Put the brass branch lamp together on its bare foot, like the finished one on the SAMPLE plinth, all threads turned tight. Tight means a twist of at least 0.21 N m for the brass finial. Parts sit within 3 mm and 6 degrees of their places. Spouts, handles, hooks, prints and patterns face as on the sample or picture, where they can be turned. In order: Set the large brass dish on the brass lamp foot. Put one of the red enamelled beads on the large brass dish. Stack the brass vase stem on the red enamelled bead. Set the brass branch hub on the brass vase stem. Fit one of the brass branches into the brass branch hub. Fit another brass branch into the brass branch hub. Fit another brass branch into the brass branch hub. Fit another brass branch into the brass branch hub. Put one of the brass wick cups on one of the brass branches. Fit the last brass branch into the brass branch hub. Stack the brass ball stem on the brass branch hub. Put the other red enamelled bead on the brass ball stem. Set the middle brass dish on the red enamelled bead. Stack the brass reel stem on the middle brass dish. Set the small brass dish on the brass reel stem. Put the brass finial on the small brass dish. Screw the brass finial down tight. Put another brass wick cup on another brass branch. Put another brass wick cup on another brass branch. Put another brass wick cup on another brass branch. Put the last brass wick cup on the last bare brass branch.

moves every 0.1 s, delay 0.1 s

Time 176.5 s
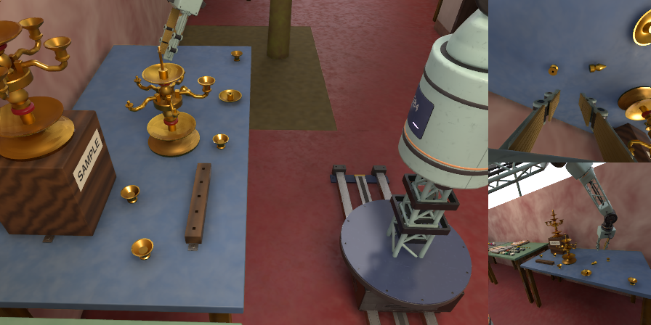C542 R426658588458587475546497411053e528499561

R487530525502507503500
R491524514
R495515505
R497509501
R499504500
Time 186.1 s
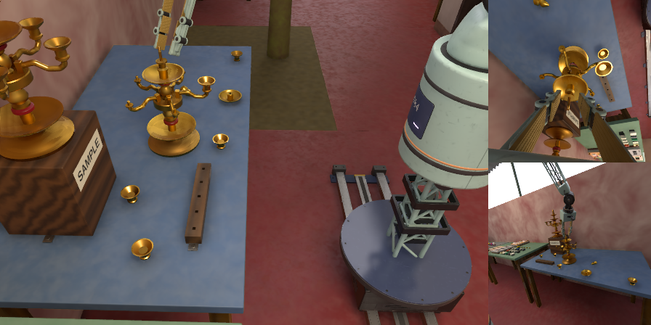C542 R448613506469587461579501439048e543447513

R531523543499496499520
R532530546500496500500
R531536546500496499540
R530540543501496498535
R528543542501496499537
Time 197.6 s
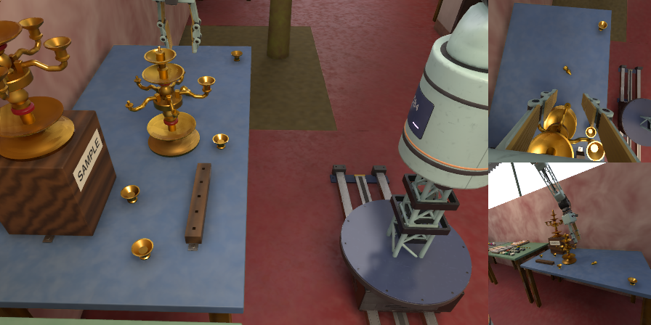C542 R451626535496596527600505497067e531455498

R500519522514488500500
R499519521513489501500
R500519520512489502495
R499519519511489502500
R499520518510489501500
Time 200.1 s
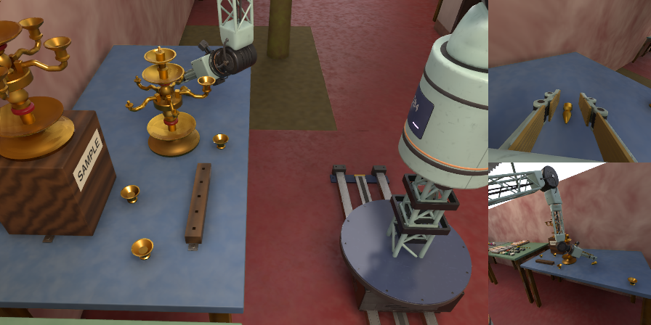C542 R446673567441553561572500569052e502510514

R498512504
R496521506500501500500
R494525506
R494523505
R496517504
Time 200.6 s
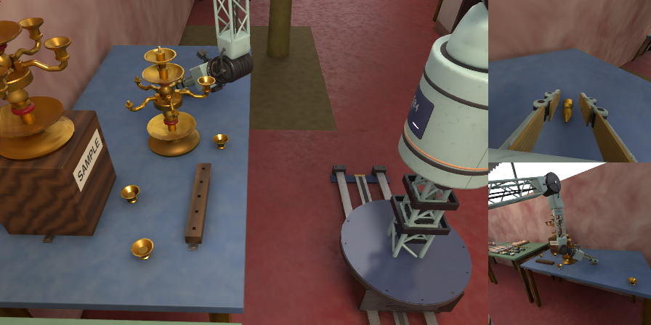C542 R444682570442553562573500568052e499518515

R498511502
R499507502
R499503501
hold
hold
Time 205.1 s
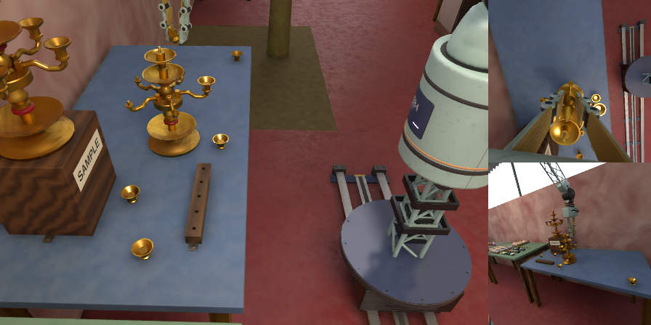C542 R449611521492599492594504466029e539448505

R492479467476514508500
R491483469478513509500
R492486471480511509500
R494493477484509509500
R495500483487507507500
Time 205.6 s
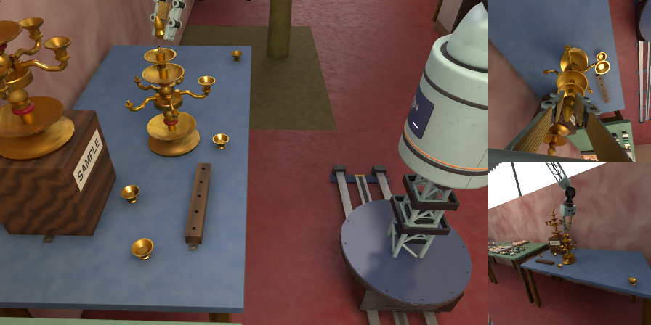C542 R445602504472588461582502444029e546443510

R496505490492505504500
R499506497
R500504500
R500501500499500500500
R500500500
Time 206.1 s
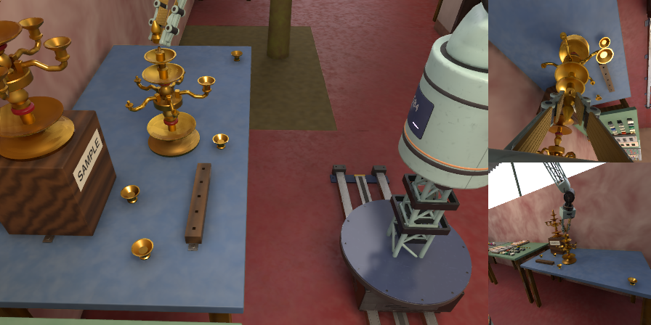C542 R444604500465582455579500439029e545445513

hold
hold
hold
R500503500
R500507500
R500508500
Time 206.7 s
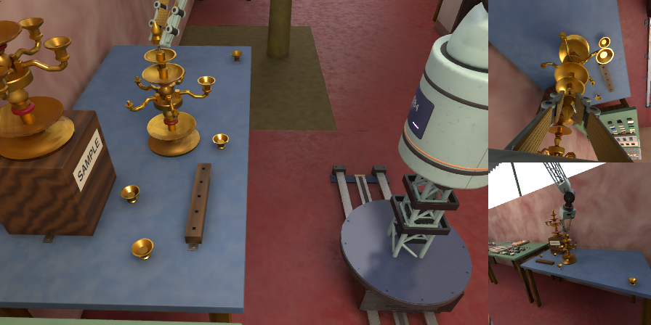C542 R444606500465582455579500439029e545445513

R500507500
R500506500
R500505500
hold
hold
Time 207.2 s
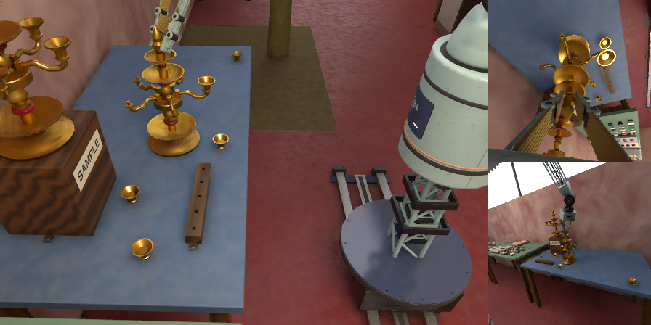C542 R444609500465582455579500439029e543447514

hold
R500502500
R500504500
R500504500
R500502500500500501500
R500502500
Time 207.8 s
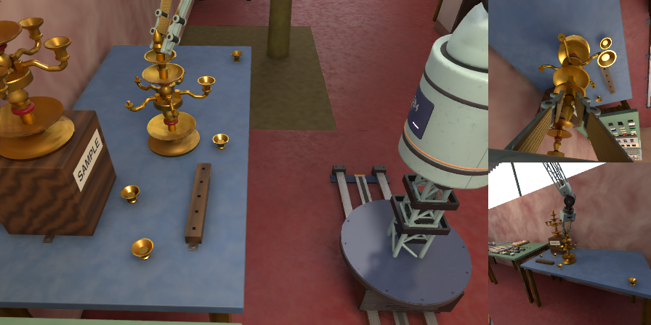C542 R444610500465582455579500439029e542448514

hold
hold
R500502500500500500517
hold
hold
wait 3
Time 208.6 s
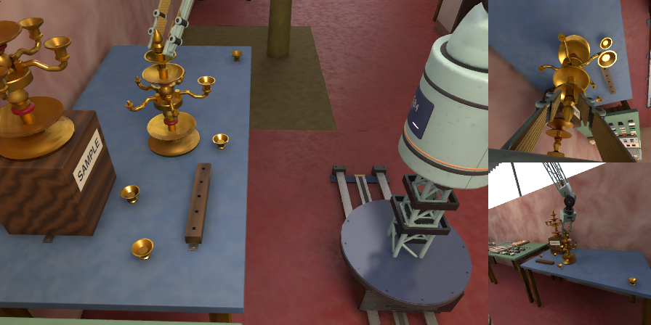C542 R444611500465582454579500439046e542449514

hold
hold
R500500499503497498500
R499499499506493496500
R498498497509489494500
R498498497512486493500
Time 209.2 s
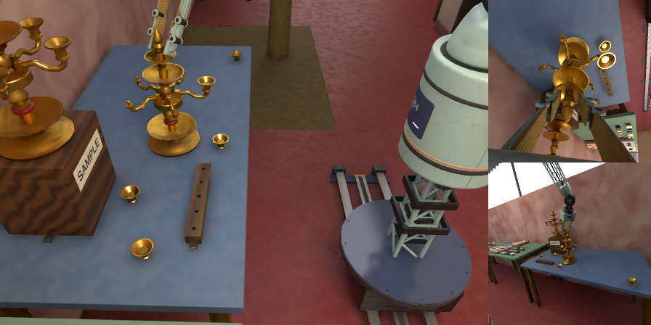C542 R444611500469584456582500443046e541448513

R498498496515483492500
R498498497518479492500
R497498497519476494500
R497498497519473496500
R498498497519471497500
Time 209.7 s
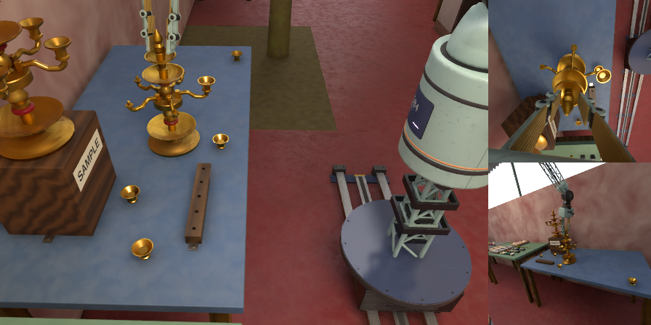C542 R443609498493597475597501475046e536450500

R497498497516468500500
R498499497512466501500
R499499499508466502500
R500500499504466501500
R501500500502465500500
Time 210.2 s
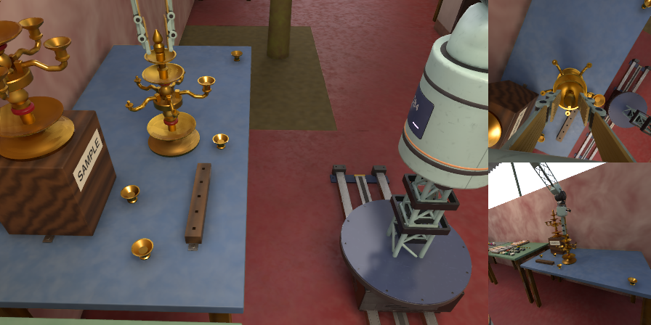C542 R441609497500600498593501536046e534451488

R500500500501465500500
R500500499500467500500
R500500500500470500500
R500501500500476500500
R500500499500483500500
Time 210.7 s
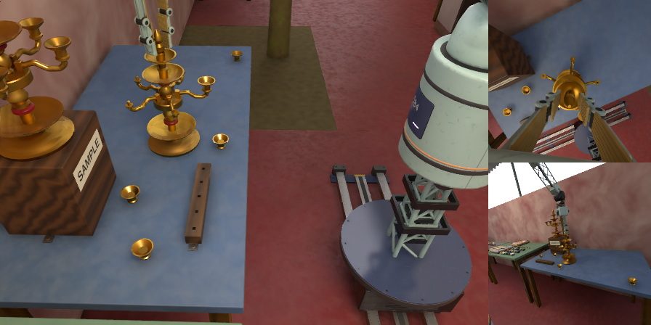C542 R442608497500600500552500585046e534450487

R500500500500489500500
R500500500500494500500
hold
hold
R500500500500500500500
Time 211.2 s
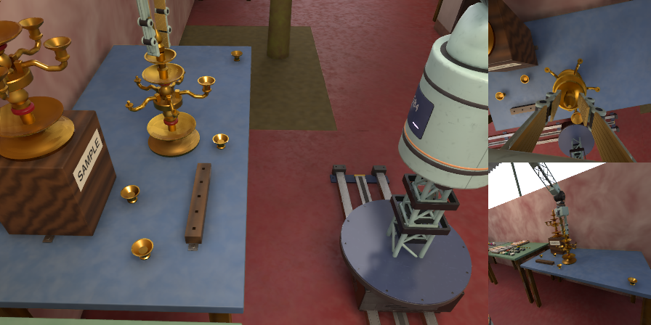C542 R442608497500600500535500594046e534450487

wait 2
R500500500500500500460
R500500500500500500460
R500500500500500500460
R500500500500500500460
R500500500500500500471
hold
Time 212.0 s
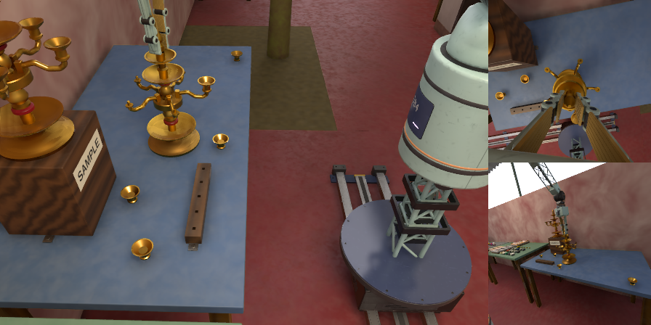C542 R442609497500600500534500594027e534450487

R500500500500503500500
R500500500500513500500
R500500500500523500500
R500500500500532500500
R500500500500537500500
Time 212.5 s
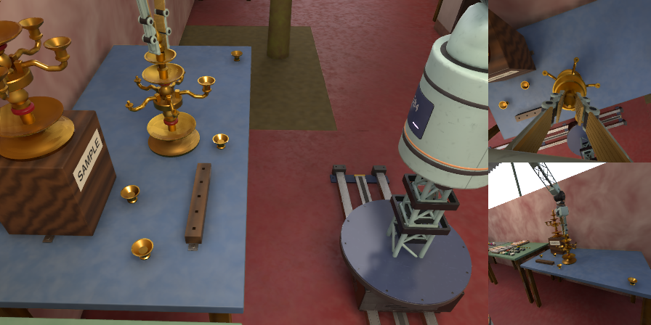C542 R442609497500600500552500586027e534450487

R500500500500539500500
R500500500500539500500
R500500500500539500500
R500500500500540500500
R500500500500539500500
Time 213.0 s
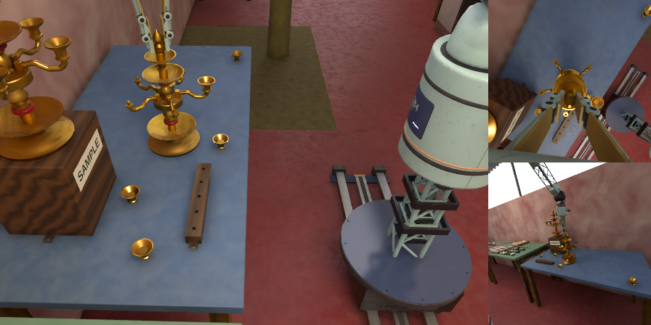C542 R442609497500600500596500528027e533451487

R500500500500539501500
R500500500500539501500
R500500500500539500500
R500500500500540500500
R500500500500540500500
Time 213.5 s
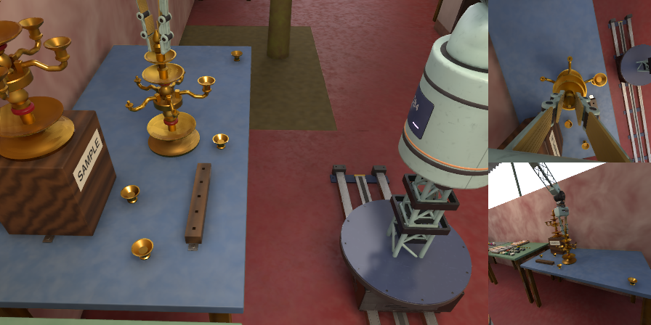C542 R442609497500600500589500454027e534450487

R500500500500539500500
R500500500500539500500
R500500500500539500500
R500500500500539500500
R500500500500539500500
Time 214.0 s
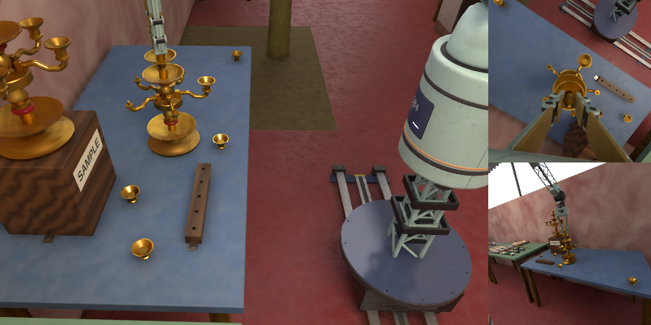C542 R442609497500600500531500405027e534450487

R500500500500540500500
R500500500500539500500
R500500500500539500500
R500500500500540500500
R500500500500539500500
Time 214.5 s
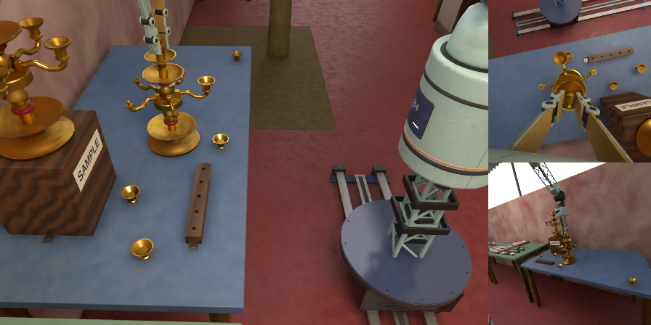C542 R442609497500600500450500413027e533451487

R500500500500539500500
R500500500500540500500
R500500500500539500500
R500500500500539500500
R500500500500539500500
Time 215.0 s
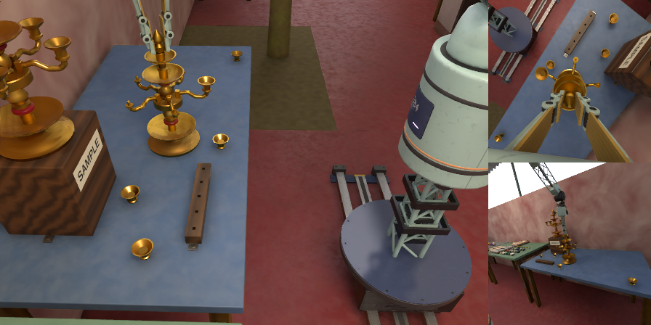C542 R442609497500600500406500465027e533451488

R500500500500539500500
R500500500500539500500
R500500500500539500500
R500500500500540500500
R500500500500540500500
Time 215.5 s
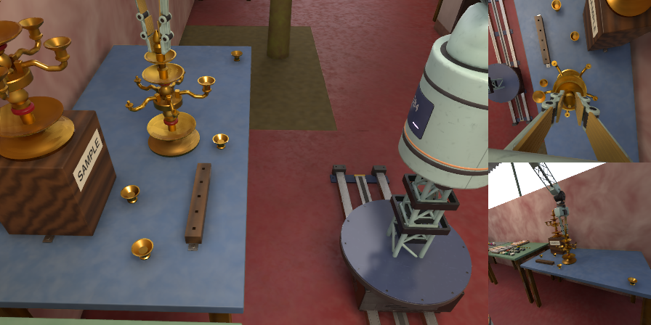C542 R442609497500600500408500539027e533451488

R500500500500539500500
R500500500500539500500
R500500500500538500500
R500500500500534500500
R500500500500527500500
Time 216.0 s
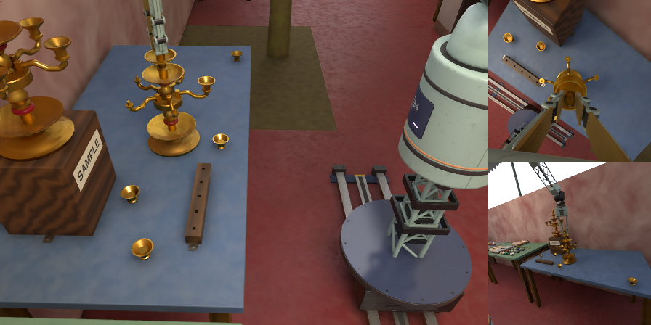C542 R442609497500600500467500594027e534451488

R500500500500515500500
hold
hold
R500500500500500500512
hold
hold
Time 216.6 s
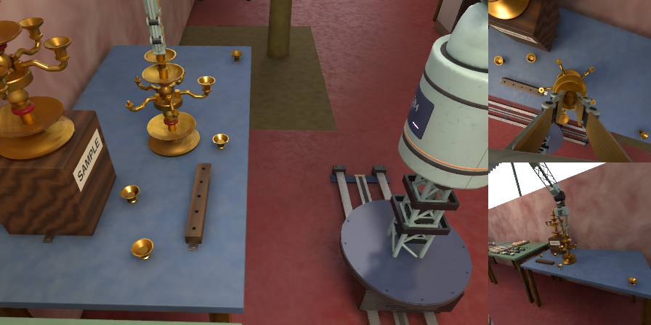C542 R442609497500600500486500599027e534451488

hold
hold
hold
R500500500500498500500
R500500500500489500500
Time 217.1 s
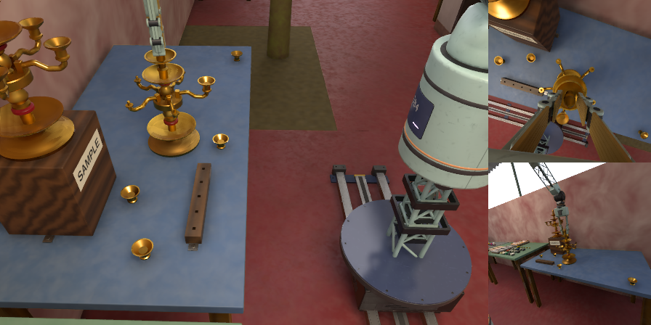C542 R442609497500600500486500599039e534450488

R500500500500479500500
R500500500500470500500
R500500500500463500500
R500500500500461500500
R500500500500461500500
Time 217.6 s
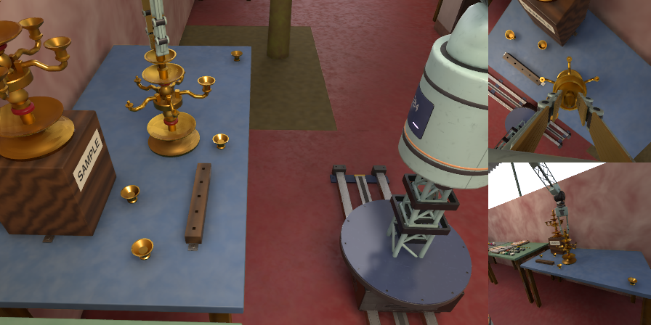C542 R442609497500600500444500583039e534451488

R500500500500461500500
R500500500500462500500
R500500500500462500500
R500500500500461500500
R500500500500461500500
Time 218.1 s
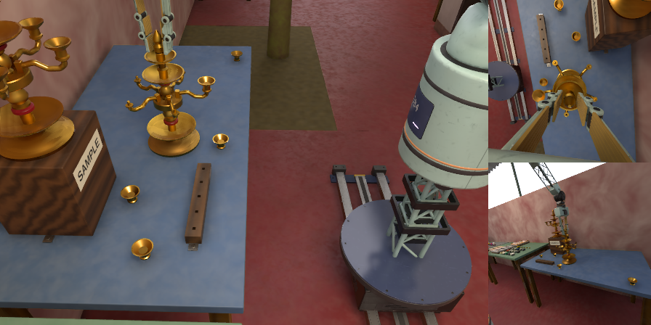C542 R442609497500600500402500522039e534451488

R500500500500461500500
R500500500500462500500
R500500500500462500500
R500500500500461500500
R500500500500461500500
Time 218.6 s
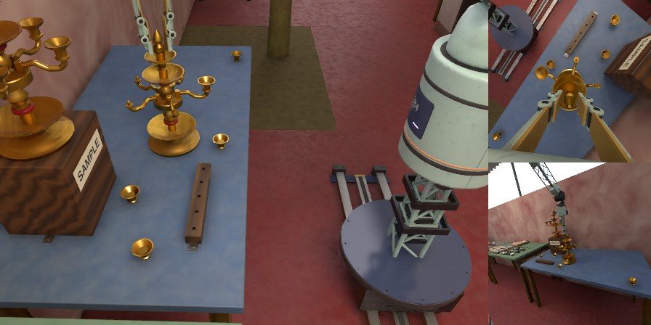C542 R442609497500600500414500449039e534451488

R500500500500461500500
R500500500500462500500
R500500500500462500500
R500500500500461500500
R500500500500461500500
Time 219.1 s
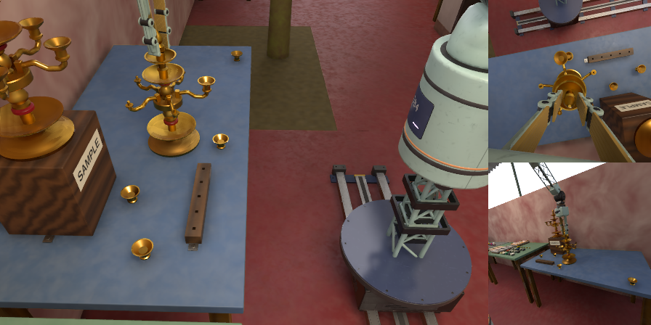C542 R442609497500600500473500404039e533451488

R500500500500462500500
R500500500500462500500
R500500500500461500500
R500500500500461500500
R500500500500461500500
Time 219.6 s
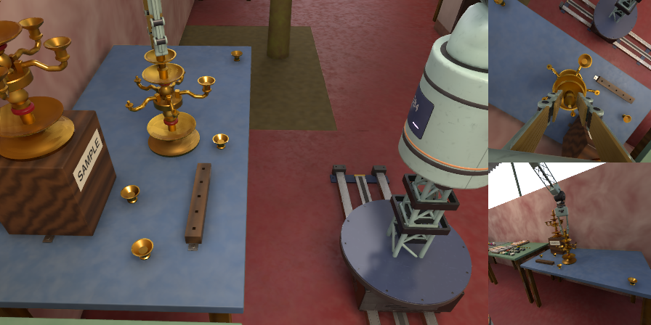C542 R442609497500600500546500411039e533451488

R500500500500462500500
R500500500500462500500
R500500500500462500500
R500500500500461500500
R500500500500461500500
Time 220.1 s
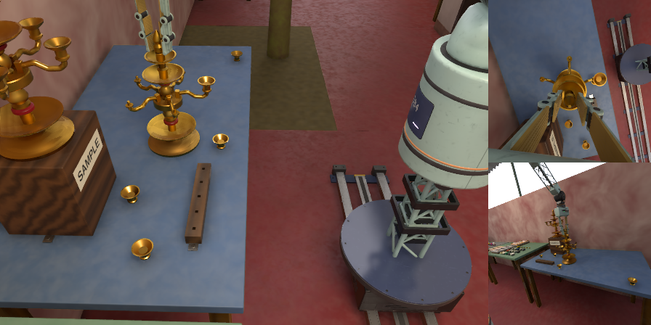C542 R442609497500600500594500466039e533451488

R500500500500461500500
R500500500500461500500
R500500500500462500500
R500500500500462500500
R500500500500463500500
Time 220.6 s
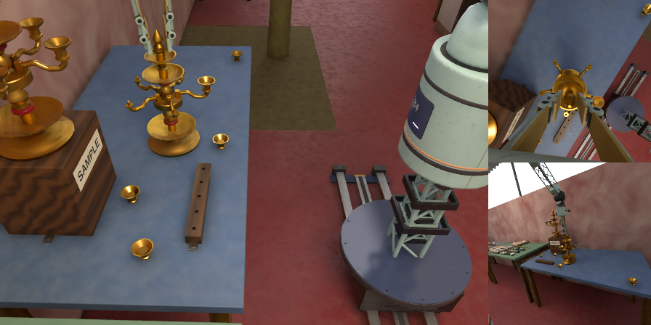C542 R442609497500600500592500540039e533451487

R500500500500468500500
R500500500500476500500
R500500500500488500500
hold
hold
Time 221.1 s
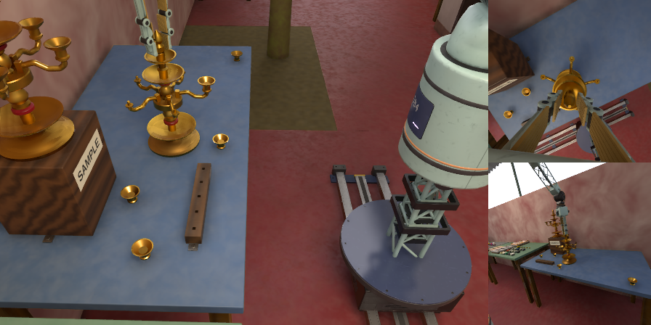C542 R442609497500600500559499580039e533451487

R500500500500501500461
hold
hold
hold
hold
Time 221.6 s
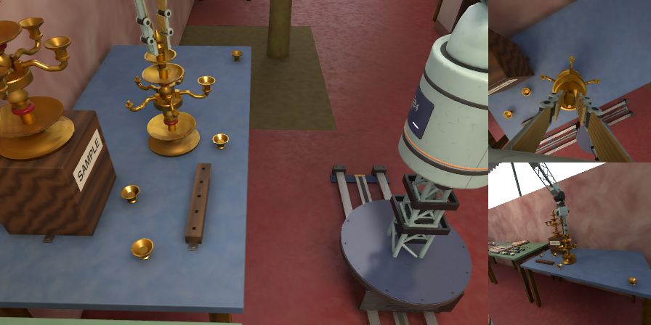C542 R442609497500600500560499580028e533451487

hold
R500500500499503500500
R500500500500513500500
R500500500500523500500
R500500500500532501500
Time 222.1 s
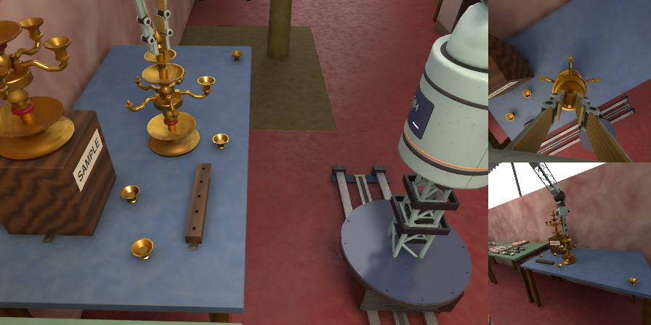C542 R442609497500600500567500574027e533451487

R500500500500537501500
R500500500500538500500
R500500500500539500500
R500500500500539500500
R500500500500538500500
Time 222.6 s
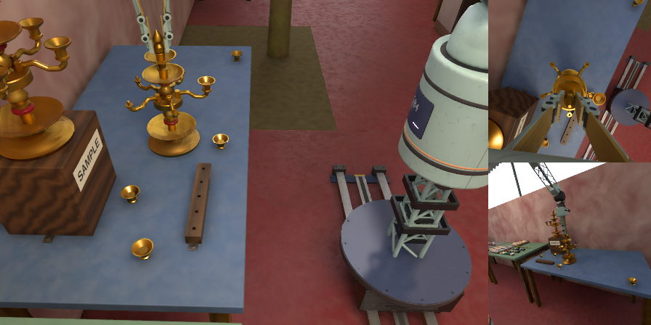C542 R442609497500600500599500514027e533451487

R500500500500538500500
R500500500500539500500
R500500500500539501500
R500500500500539501500
R500500500500539500500
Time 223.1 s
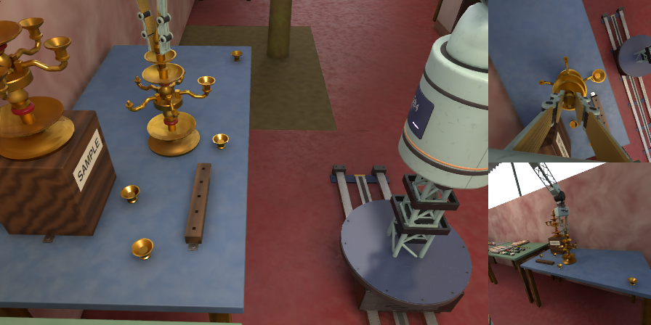C542 R442609497500600500582500443027e533451487

R499500500500539500500
R500500500500539500500
R500500500500538500500
R500500500500538500500
R500500500500539500500
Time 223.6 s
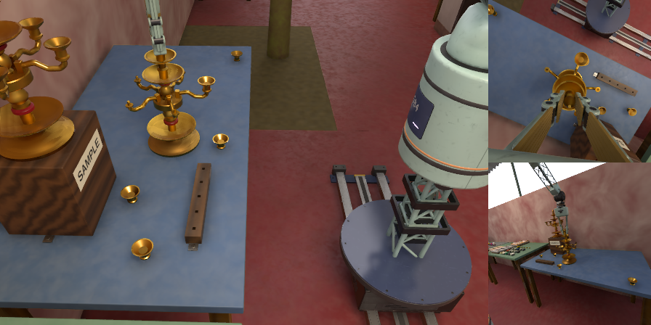C542 R442609497500600500520500402027e533451487

R500500500500539500500
R500500500500539500500
R500500500500539500500
R500500500500539500500
R500500500500538500500
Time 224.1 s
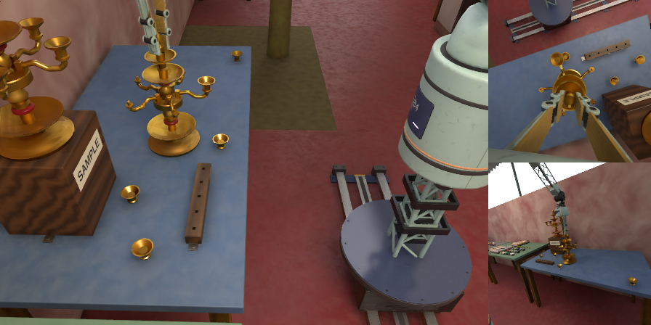C542 R442609497500600500447500415027e533451488

R500500500500539500500
R500500500500539500500
R500500500500538500500
R500500500500538500500
R500500500500539500500
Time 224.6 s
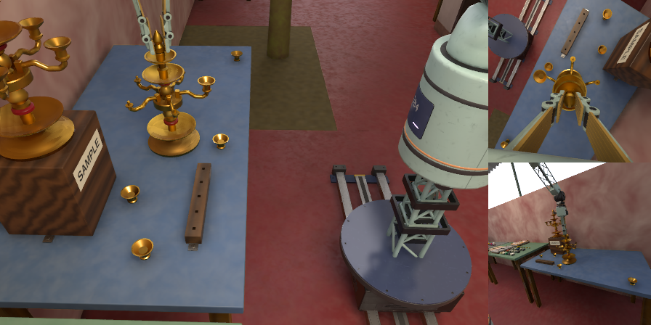C542 R442609497500600500403500474027e533451488

R500500500500539500500
R500500500500539500500
R500500500500538500500
R500500500500538500500
R500500500500539500500
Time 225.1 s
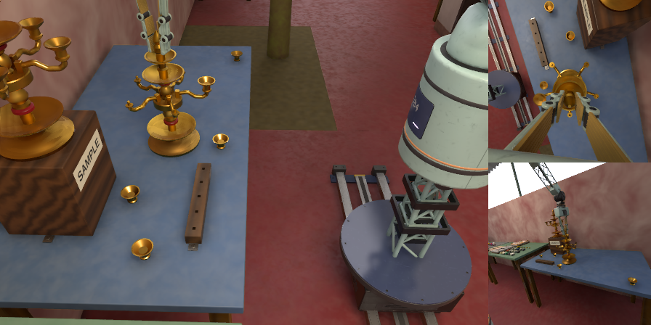C542 R442609497500600500412500547027e533451488

R500500500500539500500
R500500500500539500500
R500500500500536500500
R500500500500531500500
R500500500500522500500
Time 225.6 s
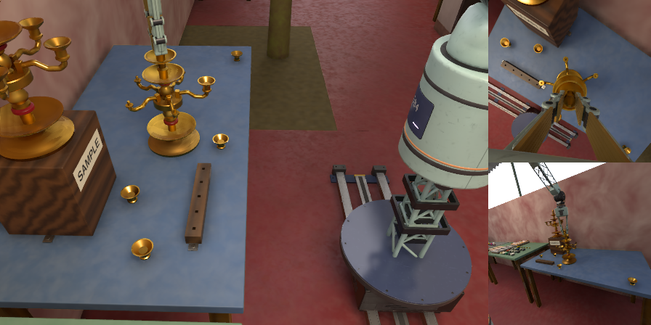C542 R442609497500600500467500594027e533451488

R500500500500510500500
hold
hold
R500500500500500500512
hold
hold
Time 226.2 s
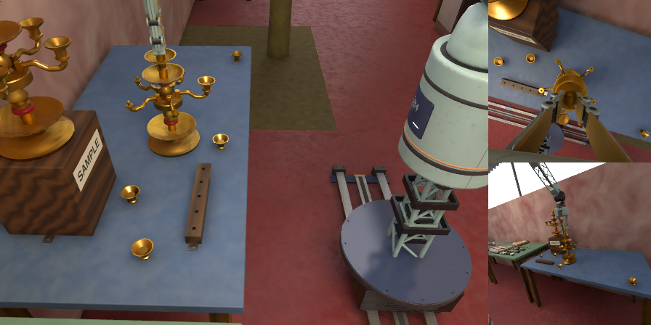C542 R442609497500600500487500599027e533451488

hold
hold
hold
R500500500500498500500
R500500500500490500500
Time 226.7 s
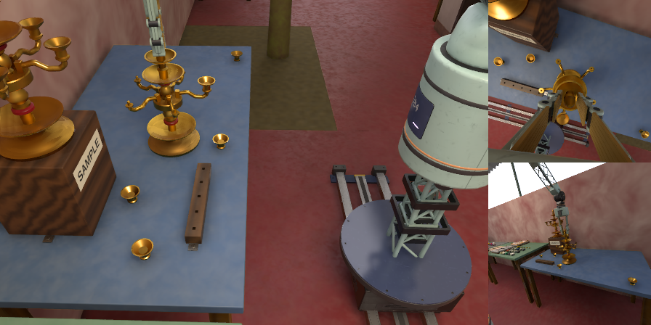C542 R442609497500600500486500599039e533451488

R500500500500480500500
R500500500500470500500
R500500500500464500500
R500500500500462500500
R500500500500461500500
